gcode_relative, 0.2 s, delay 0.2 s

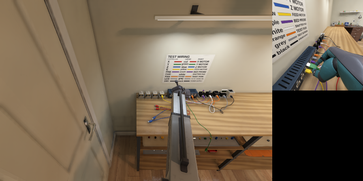R 710 -509 977, 59 -18 -79, -29 -96 0, 0, tips 16 36 122, 17 61 122, 7 32 70, -8 29 64, -17 31 57. Base. Camera 36 144 1704, 74 -23 -64, -30 -95 0

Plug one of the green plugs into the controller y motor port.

G91 G1 X6.7 Y0.2 Z-24.1 A0.8 B1.9 C-0.1 S0.5
